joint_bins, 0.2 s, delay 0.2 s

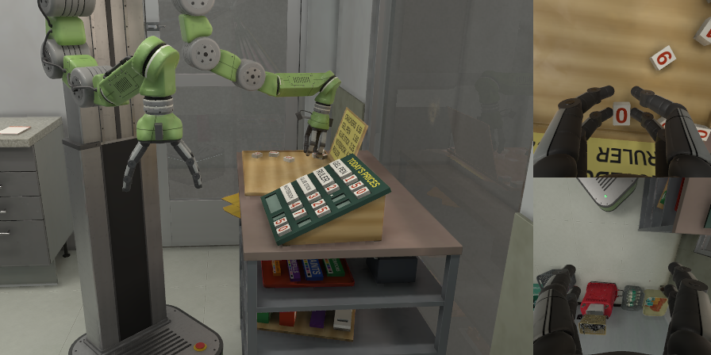R joints 4 -16 75 53 120 148 63, 494 -228 210, 0 0 -100, 61 80 0, 126, tips 18 -74 147, 18 74 147, -18 74 147, -18 -74 147. L joints 67 7 45 36 135 123 32, 242 602 60, -12 -15 -98, -78 62 0, 22, tips 18 20 147, 18 -19 146, -18 -20 147, -18 20 147. Torso joints 847. Base. Camera 1356 -819 565, -65 69 -32, 73 69 1

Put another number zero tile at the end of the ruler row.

128 128 128 128 128 128 128 255 128 128 128 128 128 128 128 128 128 128 128 128 114 100 160 136 129 132 100 45 128 128 128 128 128 128 128 129 128 128 128 128 128 128 128 128
